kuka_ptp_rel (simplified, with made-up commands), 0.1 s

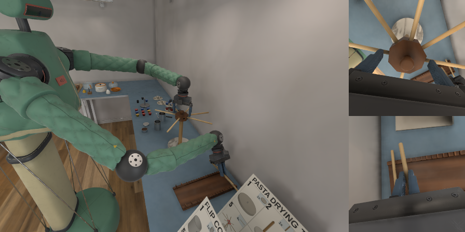R joints 54 30 -61 63 28 -91 -76, 968 -393 85, 12 -51 -85, -97 -25 0, 9. L joints 80 24 -88 91 80 -88 118, 818 -17 298, 0 0 -100, 78 -63 0, 106. Torso joints 872. Base. Camera 534 -930 789, 22 85 -48, 97 -23 3

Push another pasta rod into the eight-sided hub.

R: PTP_REL {A1 -0.17, A2 1.59, A3 0.30, A4 4.41, A5 1.19, A6 -1.36, A7 -1.58}
R: GRIP(0.0)
L: PTP_REL {A1 -0.01, A2 0.00, A3 0.00, A4 -0.05, A5 0.01, A6 0.01, A7 -0.05}
